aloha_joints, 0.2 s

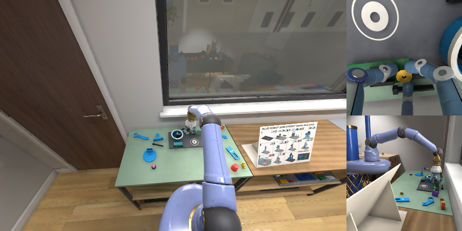R joints 10 68 12 57 -14 56 -50, 673 -48 843, 1 1 -100, 62 79 1, 23, tips 0 -20 145, 16 0 144, -15 16 145. Torso joints 591. Base. Camera 24 145 1623, 75 -6 -66, -8 -100 0
[0.183, 1.186, 0.218, 0.995, -0.236, 0.972, -0.873, 0.16, 0.000, -0.020, 0.145, 0.016, 0.000, 0.144, -0.015, 0.016, 0.145, 0.591, 0.000, 0.000, 0.000]

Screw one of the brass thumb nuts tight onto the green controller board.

[0.183, 1.187, 0.218, 0.993, -0.236, 0.973, -0.874, 0.16, 0.000, -0.025, 0.147, 0.017, 0.010, 0.147, -0.010, 0.006, 0.147, 0.591, 0.000, 0.000, 0.000]
